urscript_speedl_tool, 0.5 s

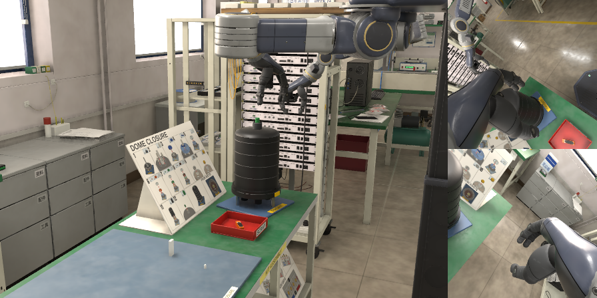R 265 314 1820, 0 100 0, -95 0 30, 40, tips 14 19 124, 24 74 126, 7 75 126, -10 40 66, -22 39 60. L 140 206 1397, 0 100 1, -73 0 -68, 81, tips 15 1 124, 24 -94 126, 6 -95 125, -10 -40 66, -21 -39 60. Base. Camera 611, 0 25 97, 100 0 0

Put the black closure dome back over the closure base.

speedl(in_tool([-0.001, 0.001, 0.001, 0.00, 0.00, 0.00]), a=5) # right
rq_move(147) # right
set_thumb([0.000, 0.000, 0.000]) # right
set_index([0.000, 0.000, 0.000]) # right
set_middle([0.000, 0.000, 0.000]) # right
set_ring([0.000, 0.000, 0.000]) # right
set_little([0.000, 0.000, 0.000]) # right
speedl(in_tool([0.001, 0.000, -0.001, 0.00, 0.00, 0.00]), a=5) # left
rq_move(41) # left
set_thumb([0.000, 0.000, 0.000]) # left
set_index([0.000, 0.000, 0.000]) # left
set_middle([0.000, 0.000, 0.000]) # left
set_ring([0.000, 0.000, 0.000]) # left
set_little([0.000, 0.000, 0.000]) # left
set_base([0.000, 0.000, 0.000])
